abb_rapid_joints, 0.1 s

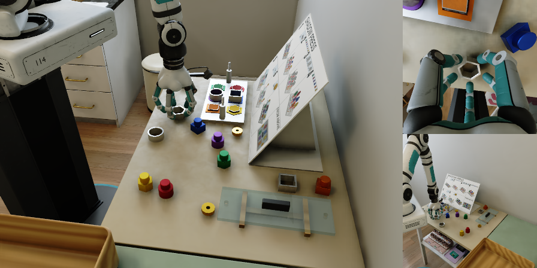R joints -43 41 131 1 9 156, 323 249 809, 0 0 -100, -40 -92 0, 58, tips 0 -37 146, 35 -12 147, 22 30 147, -22 30 146, -34 -11 147. Torso joints 745. Base. Camera 834 -488 1418, -39 68 -62, 87 49 -1
MoveAbsJ [-43.3,40.6,130.6,0.8,8.7,155.9], vmax, fine, tool0;
g_MoveTo 57.6;
Set_thumb [0.0,-36.7,146.3];
Set_index [35.0,-11.8,146.9];
Set_middle [21.9,29.8,146.6];
Set_ring [-21.7,29.7,146.1];
Set_little [-34.5,-10.9,146.5];
Set_torso [744.6];
Set_base [0.0,0.0,0.0];

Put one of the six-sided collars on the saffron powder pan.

MoveAbsJ [-43.3,41.6,130.2,0.8,7.9,155.8], vmax, fine, tool0;
g_MoveTo 58.5;
Set_thumb [0.0,-36.6,146.2];
Set_index [34.9,-11.9,147.0];
Set_middle [22.0,30.1,146.7];
Set_ring [-21.8,30.0,146.2];
Set_little [-34.5,-10.7,146.7];
Set_base [-0.2,0.2,0.0];
